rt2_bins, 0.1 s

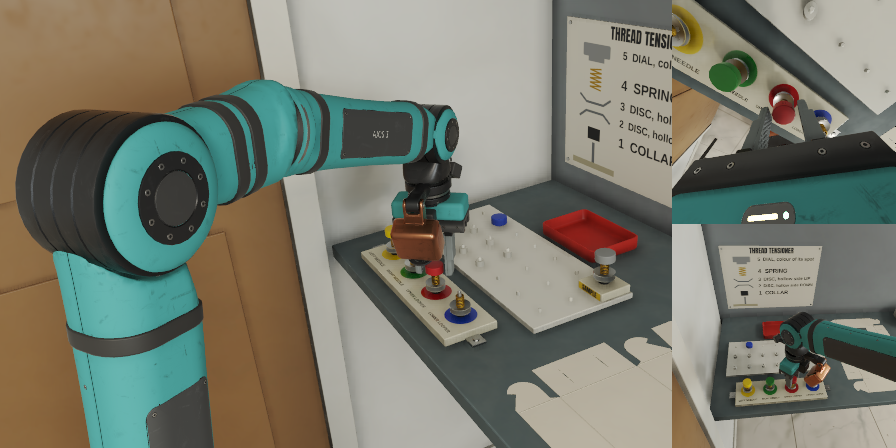R 545 398 63, 0 0 -100, 77 -64 0, 37. Camera 163 -444 600, 24 87 -43, 94 -32 -14

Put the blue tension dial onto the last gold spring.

0 131 130 136 128 128 137 154
